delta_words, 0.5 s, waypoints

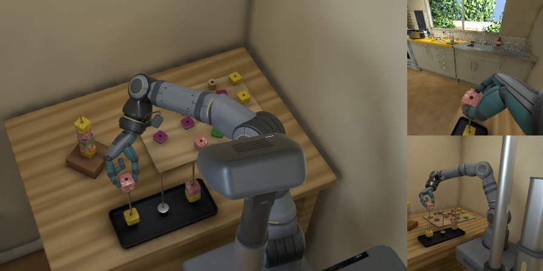R -158 1157 771, 26 77 -58, -91 0 -41, 16, tips 12 20 104, 13 59 105, 5 38 52. Base. Camera 1368, 1 79 62, 100 -2 0

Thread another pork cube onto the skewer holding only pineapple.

R down 82 tipaway 0 close 15t500508498i501492498m500500501 B500500500
